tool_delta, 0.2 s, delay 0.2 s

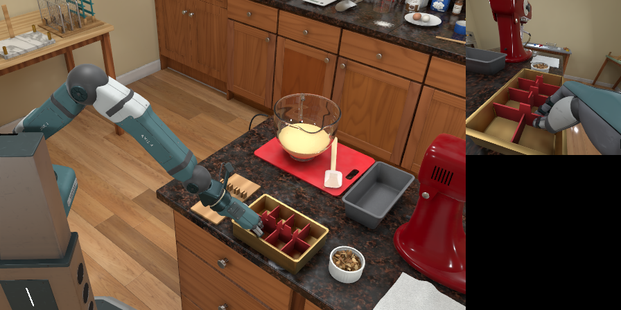R 80 962 949, 39 84 37, 66 2 -75, 1, tips 15 37 125, 21 51 126, 4 54 125. Base. Camera 1915, 1 60 80, 100 -1 0

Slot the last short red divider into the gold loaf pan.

R500500500500500500519t500494499i500514500m500509500 B500500500
